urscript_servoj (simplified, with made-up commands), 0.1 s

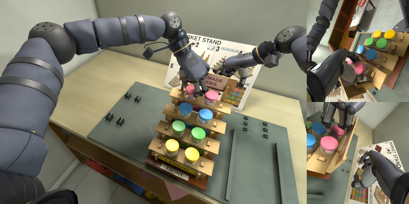R joints 90 21 -82 57 110 -68 -43, 661 -60 1000, 0 0 -100, 26 97 0, 26, tips 16 19 107, 16 75 108, 6 43 74, -10 40 66, -21 39 60. L joints 100 31 -98 80 -46 69 93, 552 54 1019, 22 -15 -97, 55 84 0, 39, tips 15 -19 125, 24 -72 126, 6 -72 125, -10 -43 56, -22 -42 51. Torso joints 661. Base. Head 22 46. Camera 125 30 1374, 64 26 -72, 38 -93 0
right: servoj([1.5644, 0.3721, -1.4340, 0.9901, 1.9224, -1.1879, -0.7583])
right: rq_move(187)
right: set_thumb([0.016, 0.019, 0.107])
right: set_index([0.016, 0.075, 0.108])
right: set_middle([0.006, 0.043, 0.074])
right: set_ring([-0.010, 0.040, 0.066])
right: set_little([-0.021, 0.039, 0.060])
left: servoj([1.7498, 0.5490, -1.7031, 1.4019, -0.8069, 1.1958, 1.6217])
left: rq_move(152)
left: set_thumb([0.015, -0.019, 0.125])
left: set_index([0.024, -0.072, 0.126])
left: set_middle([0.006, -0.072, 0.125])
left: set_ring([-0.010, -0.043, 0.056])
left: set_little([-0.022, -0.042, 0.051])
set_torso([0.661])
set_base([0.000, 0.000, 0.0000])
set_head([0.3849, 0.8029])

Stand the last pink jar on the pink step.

left: servoj([1.7512, 0.5512, -1.7027, 1.4027, -0.8060, 1.1978, 1.6218])
left: rq_move(191)
left: set_thumb([0.016, -0.022, 0.124])
left: set_index([0.024, -0.070, 0.125])
left: set_middle([0.006, -0.071, 0.124])
left: set_ring([-0.010, -0.044, 0.056])
set_base([0.000, 0.000, 0.0001])
